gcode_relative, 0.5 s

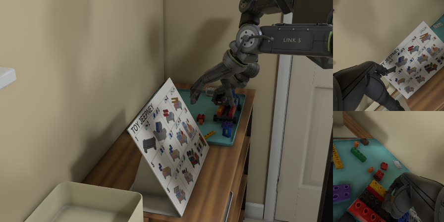R 313 -322 836, 2 0 -100, 92 -38 1, 0, tips 15 33 87, 16 45 88, 6 37 59, -8 34 53, -18 33 48. L 481 261 1118, 0 0 -100, -91 42 0, 81, tips 13 10 103, 18 -89 104, 3 -90 105, -11 -90 102, -24 -88 86. Base. Camera 722 1302 1570, -10 -91 -41, -99 11 -1

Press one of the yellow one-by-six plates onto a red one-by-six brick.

T1 G91 G1 X0.6 Y-1.3 Z15.9 A0.0 B0.0 C0.0 S0.3
T1 M100 (thumb) -0.6 -5.3 2.7
T1 M100 (index) -0.6 3.8 2.6
T1 M100 (middle) 0.0 0.0 -0.9
T1 M100 (ring) 0.1 0.4 -2.6
T1 M100 (little) 0.0 0.3 -2.3
T2 G91 G1 X0.7 Y-1.6 Z0.0
